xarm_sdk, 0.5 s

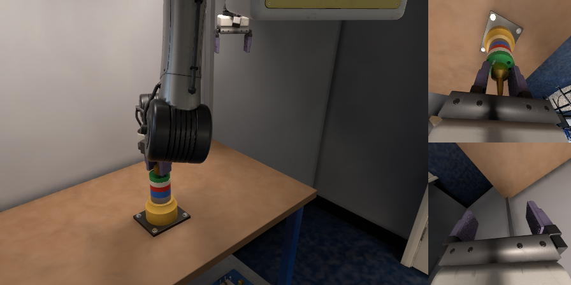R 460 18 438, 0 0 -100, 0 100 0, 94. L 170 301 177, 0 -1 -100, -75 -67 1, 38. Base. Camera -655 354 647, 87 -22 -43, -24 -97 2
right.set_servo_cartesian([459.5, 18.4, 438.1, -180.0, 0.0, -180.0])
right.set_gripper_position(850)
left.set_servo_cartesian([169.9, 300.5, 176.9, 179.6, -0.1, -48.2])
left.set_gripper_position(343)
base.move(0.0, 0.0, 0.0)

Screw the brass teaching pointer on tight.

right.set_servo_cartesian([459.6, 18.5, 438.1, -180.0, 0.0, -180.0])
left.set_servo_cartesian([171.0, 299.4, 176.3, 180.1, 0.1, -3.5])
left.set_gripper_position(171)
base.move(-0.1, 0.2, 0.0)
